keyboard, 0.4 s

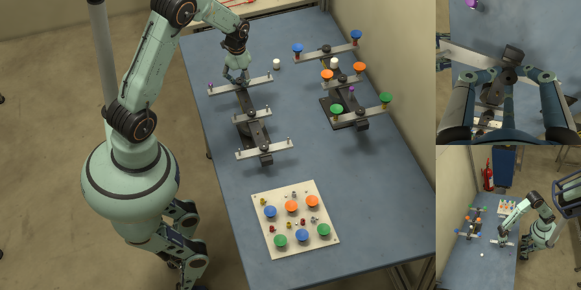R -58 1478 1483, 0 100 0, 100 0 8, 26, tips 0 -21 146, 18 11 146, -18 11 146. Base. Camera 1597, -7 78 62, 100 9 0

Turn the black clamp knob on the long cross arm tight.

> e45 x15 middle 0 -1 -1
